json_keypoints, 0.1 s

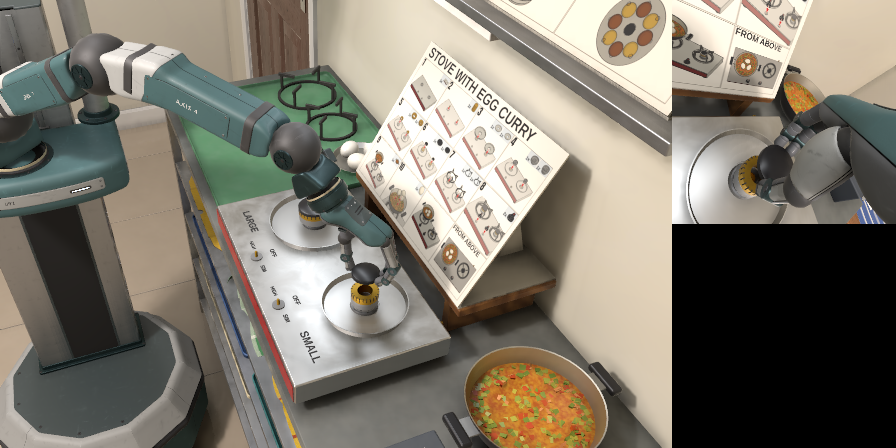R 627 519 149, 1 1 -100, 75 66 1, 41, tips 15 18 125, 22 73 125, 4 74 125. Base. Camera 1341 178 887, -72 29 -63, 37 93 0
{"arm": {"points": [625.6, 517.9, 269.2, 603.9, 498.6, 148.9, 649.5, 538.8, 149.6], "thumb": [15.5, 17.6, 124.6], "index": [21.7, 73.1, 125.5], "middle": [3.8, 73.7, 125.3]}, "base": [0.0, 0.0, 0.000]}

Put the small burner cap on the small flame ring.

{"arm": {"points": [624.6, 517.6, 269.7, 608.8, 503.5, 149.3, 643.5, 534.1, 150.1], "thumb": [16.2, 28.4, 123.2], "index": [21.3, 66.6, 124.4], "middle": [3.9, 69.5, 124.2]}}
